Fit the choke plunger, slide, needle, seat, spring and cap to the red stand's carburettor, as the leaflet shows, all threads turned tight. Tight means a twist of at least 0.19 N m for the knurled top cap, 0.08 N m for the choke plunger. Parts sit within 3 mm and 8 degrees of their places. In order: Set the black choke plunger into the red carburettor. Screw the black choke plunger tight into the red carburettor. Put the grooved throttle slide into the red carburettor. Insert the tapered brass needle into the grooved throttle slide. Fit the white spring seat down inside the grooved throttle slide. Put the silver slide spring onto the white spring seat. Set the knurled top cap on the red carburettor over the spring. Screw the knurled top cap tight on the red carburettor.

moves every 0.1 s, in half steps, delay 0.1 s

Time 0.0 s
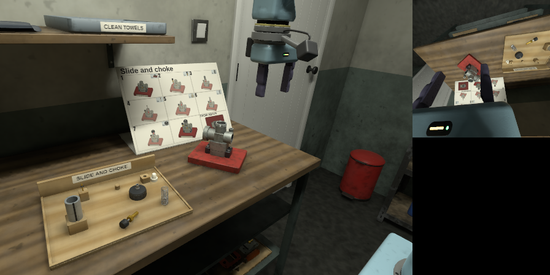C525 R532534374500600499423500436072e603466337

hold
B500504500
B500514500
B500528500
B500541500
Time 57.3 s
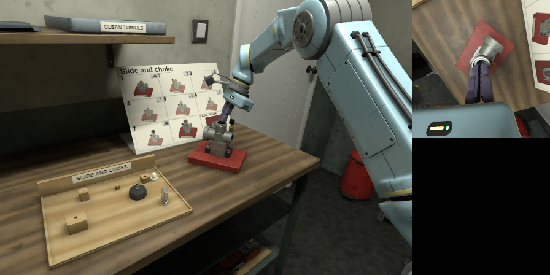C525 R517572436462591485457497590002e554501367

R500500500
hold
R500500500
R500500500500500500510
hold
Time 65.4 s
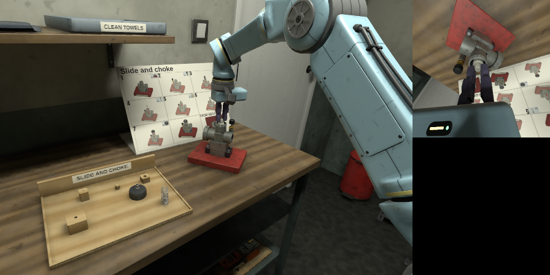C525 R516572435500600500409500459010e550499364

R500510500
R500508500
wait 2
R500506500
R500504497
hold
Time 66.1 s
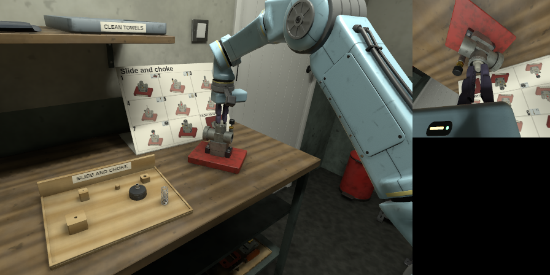C525 R516573435500600500409500459010e550499364

R501504496
hold
R501504496
hold
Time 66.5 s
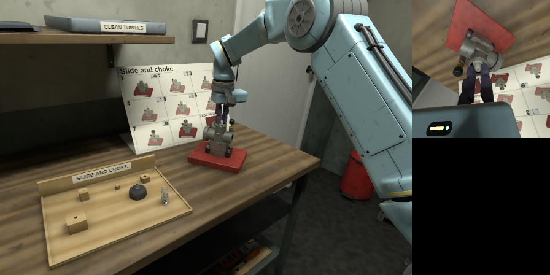C525 R516573434500600500409500459010e550499363

R501504496
hold
hold
hold
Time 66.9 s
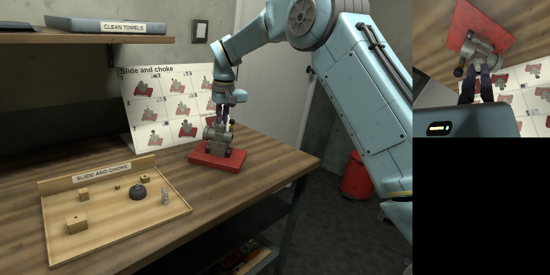C525 R516573434500600500409500459010e550498363

R500504500
R500504503
hold
R499502504
hold
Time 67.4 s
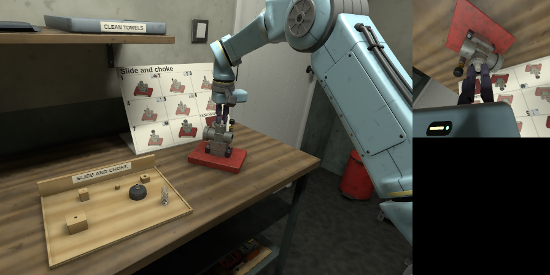C525 R516573434500600500409500459010e550499364

hold
R500502503
hold
hold
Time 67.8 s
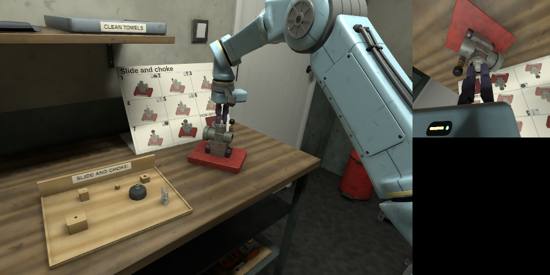C525 R516573435500600500409500459010e550499364

hold
R500504500
R500504497
hold
R500504497
R500504497
R500504494
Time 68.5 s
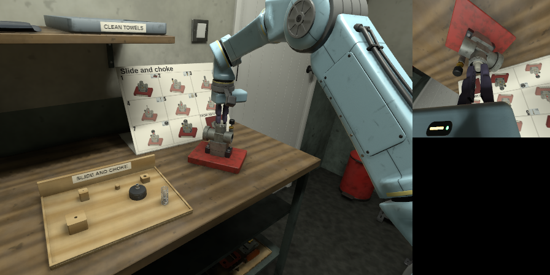C525 R516573435500600500409500459010e550499364

hold
hold
R500504497
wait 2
R500502500
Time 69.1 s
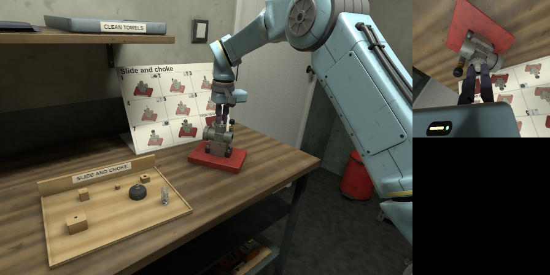C525 R516573434500600500409500459010e550498363

hold
hold
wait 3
R500504500500498500510
R500504500500498500507
